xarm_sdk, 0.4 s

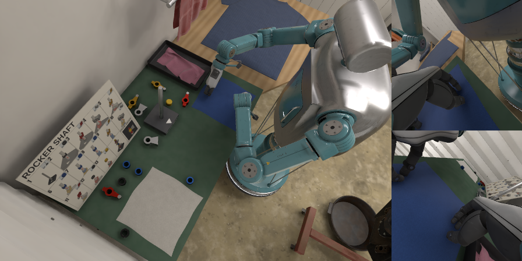R 488 -56 16, 5 -1 -100, 28 96 1, 17, tips 15 27 124, 21 62 126, 5 56 125. L 323 -2 16, 5 -2 -100, 28 96 -1, 9, tips 15 -38 125, 21 -71 126, 4 -54 126. Base. Camera 525 670 1012, -1 -44 -90, -97 -20 11
right.set_servo_cartesian([488.1, -56.0, 15.8, 179.6, 3.2, 163.7])
right.set_gripper_position(148)
right.move_thumb(15.1, 27.5, 124.1)
right.move_index(20.9, 62.3, 126.2)
right.move_middle(4.5, 56.1, 125.4)
left.set_servo_cartesian([323.5, -1.9, 15.6, -179.7, 3.0, 163.7])
left.set_gripper_position(83)
left.move_thumb(15.1, -37.8, 124.6)
left.move_index(21.3, -70.5, 125.7)
left.move_middle(4.3, -54.0, 125.7)
base.move(0.0, 0.0, 0.0)

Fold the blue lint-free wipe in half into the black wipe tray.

right.set_servo_cartesian([488.2, -57.4, 14.0, 180.0, 3.0, 163.7])
right.set_gripper_position(72)
right.move_thumb(15.0, 27.1, 123.9)
right.move_index(21.0, 50.9, 125.2)
right.move_middle(4.5, 47.9, 125.5)
left.set_servo_cartesian([324.0, -0.6, 13.5, -180.1, 3.0, 163.6])
left.set_gripper_position(0)
left.move_thumb(15.1, -46.2, 123.7)
left.move_index(21.3, -68.5, 125.7)
left.move_middle(4.3, -46.6, 125.3)
base.move(0.0, -0.1, 0.0)
